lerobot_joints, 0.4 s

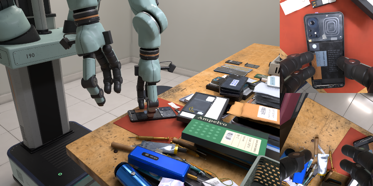R joints 0 39 1 100 -39 39 -102, 655 -212 151, 19 9 -98, -41 91 0, 54, tips 0 -39 176, 15 38 178, -15 38 178. L joints -29 71 -16 73 -18 53 153, 659 -32 30, 0 0 -100, 78 -62 0, 42, tips 0 31 176, 15 -33 178, -15 -33 178. Torso joints 518. Camera 1080 -588 399, -58 70 -41, 77 64 1
{"right_j1.pos": 0.2, "right_j2.pos": 38.5, "right_j3.pos": 1.1, "right_j4.pos": 100.3, "right_j5.pos": -38.9, "right_j6.pos": 38.8, "right_j7.pos": -102.2, "right_grip.pos": 35, "right_thumb_x.pos": 0.0, "right_thumb_y.pos": -39.0, "right_thumb_z.pos": 176.2, "right_index_x.pos": 15.2, "right_index_y.pos": 37.5, "right_index_z.pos": 177.8, "right_middle_x.pos": -15.2, "right_middle_y.pos": 37.5, "right_middle_z.pos": 177.8, "left_j1.pos": -29.5, "left_j2.pos": 70.7, "left_j3.pos": -16.5, "left_j4.pos": 72.6, "left_j5.pos": -18.4, "left_j6.pos": 53.0, "left_j7.pos": 153.4, "left_grip.pos": 27, "left_thumb_x.pos": 0.0, "left_thumb_y.pos": 31.3, "left_thumb_z.pos": 176.5, "left_index_x.pos": 15.2, "left_index_y.pos": -33.1, "left_index_z.pos": 177.9, "left_middle_x.pos": -15.2, "left_middle_y.pos": -32.9, "left_middle_z.pos": 178.0, "t1.pos": 517.7}

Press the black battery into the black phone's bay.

{"right_j1.pos": 0.2, "right_j2.pos": 38.5, "right_j3.pos": 1.1, "right_j4.pos": 100.4, "right_j5.pos": -38.9, "right_j6.pos": 38.8, "right_j7.pos": -102.2, "right_grip.pos": 36, "right_thumb_x.pos": 0.0, "right_thumb_y.pos": -39.5, "right_thumb_z.pos": 176.0, "right_index_x.pos": 15.2, "right_index_y.pos": 37.1, "right_index_z.pos": 178.2, "right_middle_x.pos": -15.2, "right_middle_y.pos": 37.1, "right_middle_z.pos": 178.2, "left_j1.pos": -29.6, "left_j2.pos": 70.4, "left_j3.pos": -16.5, "left_j4.pos": 72.9, "left_j5.pos": -18.4, "left_j6.pos": 53.0, "left_j7.pos": 153.4, "left_grip.pos": 32, "left_thumb_x.pos": 0.0, "left_thumb_y.pos": 38.0, "left_thumb_z.pos": 177.0, "left_index_x.pos": 15.2, "left_index_y.pos": -34.3, "left_index_z.pos": 178.0, "left_middle_x.pos": -15.2, "left_middle_y.pos": -33.5, "left_middle_z.pos": 177.9, "t1.pos": 517.7}
